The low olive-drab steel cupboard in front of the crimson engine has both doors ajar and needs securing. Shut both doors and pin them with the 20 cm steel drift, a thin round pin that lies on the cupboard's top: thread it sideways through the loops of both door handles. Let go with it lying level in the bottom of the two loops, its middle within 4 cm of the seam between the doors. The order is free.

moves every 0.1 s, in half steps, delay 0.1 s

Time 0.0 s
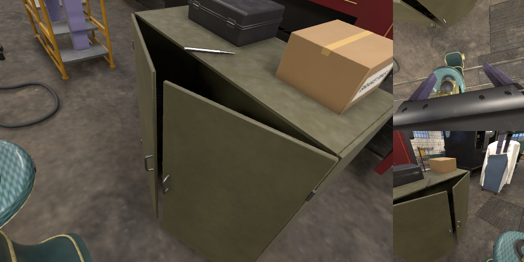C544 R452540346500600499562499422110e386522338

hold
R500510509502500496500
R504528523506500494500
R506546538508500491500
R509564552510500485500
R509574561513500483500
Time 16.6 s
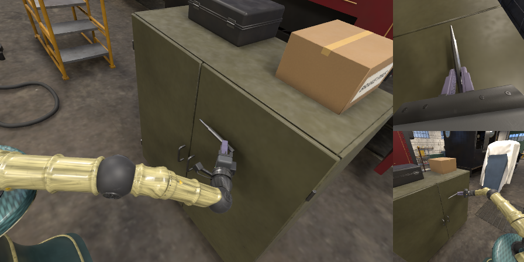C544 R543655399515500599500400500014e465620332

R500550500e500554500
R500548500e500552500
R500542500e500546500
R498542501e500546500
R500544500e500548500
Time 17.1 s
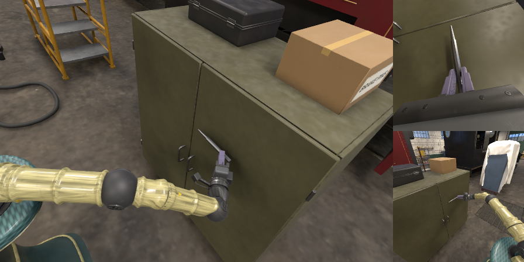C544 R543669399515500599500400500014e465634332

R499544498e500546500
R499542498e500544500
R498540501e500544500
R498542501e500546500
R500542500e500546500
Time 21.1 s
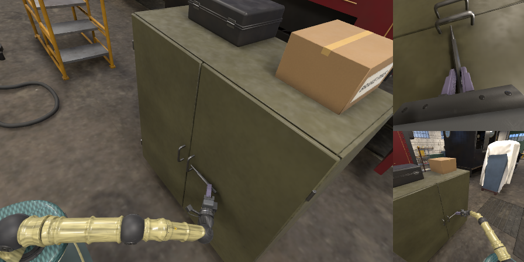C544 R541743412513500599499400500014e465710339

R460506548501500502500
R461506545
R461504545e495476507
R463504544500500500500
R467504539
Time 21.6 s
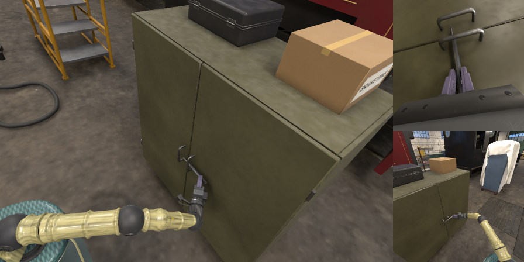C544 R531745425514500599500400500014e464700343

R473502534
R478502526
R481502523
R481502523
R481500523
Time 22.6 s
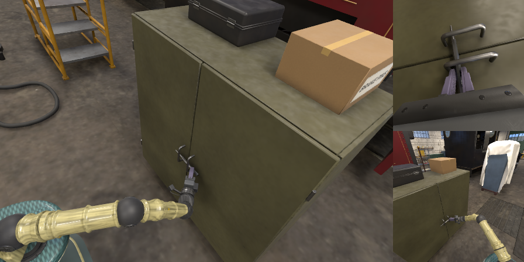C544 R521747437513500599500400500014e462696348

hold
R499502498
R500506500
R500508500
R500508500
R500508500
R500508500
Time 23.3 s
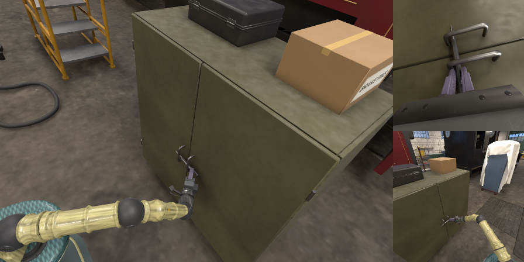C544 R521749437513500599500400500014e462697349

R500508500
R499508498
R500498500
hold
hold
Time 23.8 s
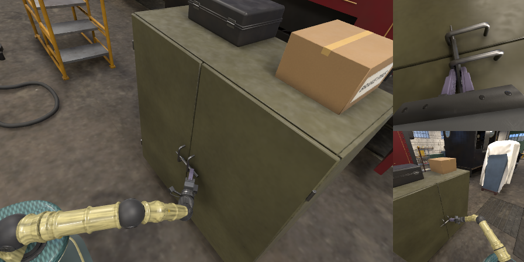C544 R521750437513499599500400499014e463699349

hold
hold
hold
R499500498500500500519
hold
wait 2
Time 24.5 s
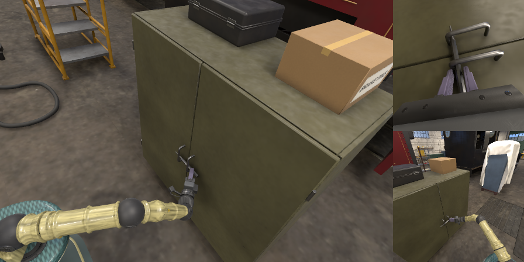C544 R521750437513500599500400500024e463698349

R498498492
R495498475
R493498460
R490496450
R484492443
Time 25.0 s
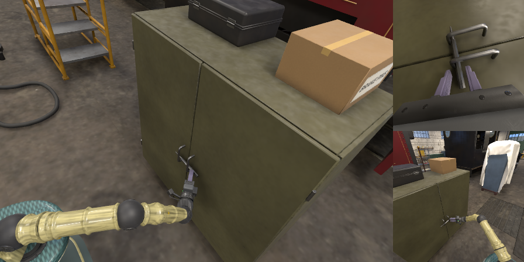C544 R520750433514500599500400500033e463696345

R477488435
R470482434500500500500
R468482435
R470484443
R479488459
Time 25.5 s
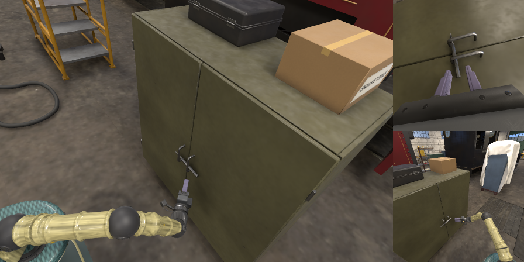C544 R513746415514500599500400500033e461686334

R488492475
hold
hold
hold
hold
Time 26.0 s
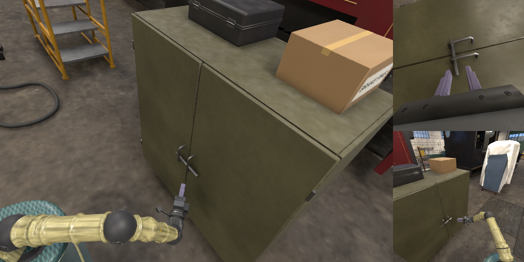C544 R510745408513500599500400500033e460682330

hold
hold
hold
hold
hold
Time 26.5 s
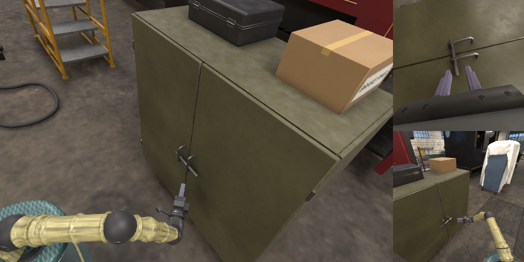C544 R510745408513500599500400500033e460682330

hold
hold
hold
hold
hold
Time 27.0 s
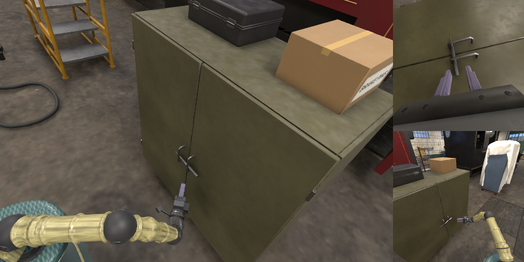C544 R510745408513500599500400500033e460682330

done
